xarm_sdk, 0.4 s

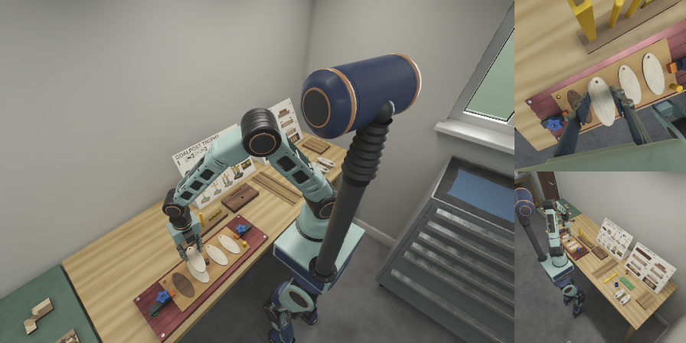R 337 356 115, 0 -1 -100, -19 -98 1, 47. Base. Camera -179 559 942, 51 -56 -65, -74 -67 0
arm.set_servo_cartesian([336.6, 356.2, 114.9, 179.4, -0.4, -10.9])
arm.set_gripper_position(289)
base.move(0.0, 0.0, 0.0)

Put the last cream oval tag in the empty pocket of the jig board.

arm.set_servo_cartesian([327.5, 438.0, 83.2, 180.0, -0.2, -0.4])
arm.set_gripper_position(231)
base.move(0.0, -0.2, 0.0)
